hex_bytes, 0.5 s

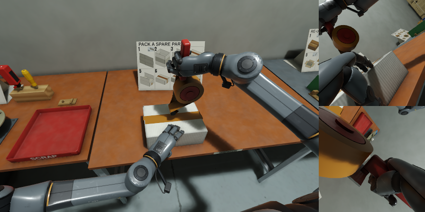R 61 247 481, -42 0 91, -89 17 -42, 0, tips 30 73 98, 26 74 119, 6 31 74, -11 24 74. L 64 542 315, 37 75 55, -41 66 -63, 89, tips 17 6 124, 28 -99 125, 6 -100 124, -17 -100 121. Base. Head -14 46. Camera 1444, 0 72 70, 100 0 0

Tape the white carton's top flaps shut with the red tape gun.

91527963281A753A29FFF8008008008008008008008008008008008008008008008008008003B1800800800800803812800800800800800800800800800800800
